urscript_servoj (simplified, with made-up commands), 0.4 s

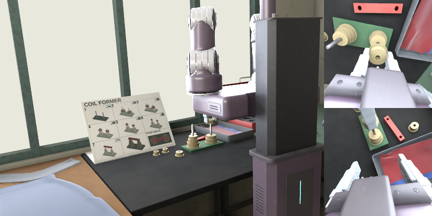R joints 26 52 2 129 -106 -42 -4, 338 -165 148, 6 68 -73, 99 -11 -2, 93. L joints -36 17 56 82 -1 24 42, 347 -21 130, 1 0 -100, 8 -100 0, 40. Torso joints 780. Base. Camera -832 747 460, 90 -39 -18, -41 -91 -7
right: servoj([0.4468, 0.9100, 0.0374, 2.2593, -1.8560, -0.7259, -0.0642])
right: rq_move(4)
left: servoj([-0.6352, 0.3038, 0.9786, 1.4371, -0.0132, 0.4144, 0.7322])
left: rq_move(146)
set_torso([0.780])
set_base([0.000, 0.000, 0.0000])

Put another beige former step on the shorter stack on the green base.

left: servoj([-0.6348, 0.3310, 0.9867, 1.4212, -0.0140, 0.3943, 0.7323])
left: rq_move(173)
